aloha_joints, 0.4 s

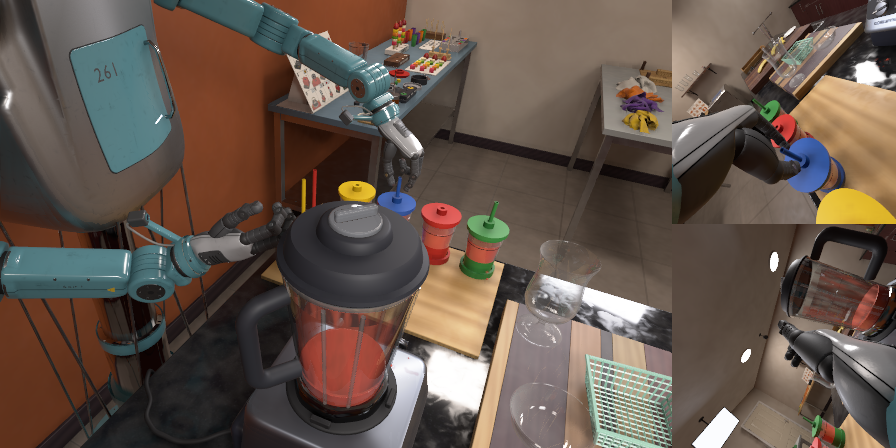R joints -15 13 -24 98 19 39 90, 382 -105 298, 46 73 51, 82 -57 8, 0, tips 65 95 80, 23 80 105, 5 84 111. L joints 57 40 -72 76 57 -43 16, 569 229 169, 0 -1 -100, -92 38 -1, 11, tips 16 -29 124, 15 -66 126, 6 -44 72. Torso joints 570. Base. Camera 562 -671 651, -12 82 -56, 98 17 5
[1.002, 0.699, -1.254, 1.322, 1.000, -0.757, 0.281, 0.11, 0.016, -0.029, 0.124, 0.015, -0.066, 0.126, 0.006, -0.044, 0.072, -0.259, 0.220, -0.418, 1.717, 0.335, 0.684, 1.568, 0.00, 0.065, 0.095, 0.080, 0.023, 0.080, 0.105, 0.005, 0.084, 0.111, 0.570, 0.000, 0.000, 0.000]

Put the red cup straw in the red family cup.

[1.033, 0.725, -1.238, 1.380, 1.011, -0.814, 0.298, 0.15, 0.015, -0.026, 0.124, 0.015, -0.068, 0.126, 0.006, -0.044, 0.074, -0.260, 0.220, -0.418, 1.718, 0.335, 0.684, 1.568, 0.00, 0.064, 0.096, 0.080, 0.023, 0.080, 0.105, 0.005, 0.085, 0.111, 0.570, 0.000, 0.000, 0.000]
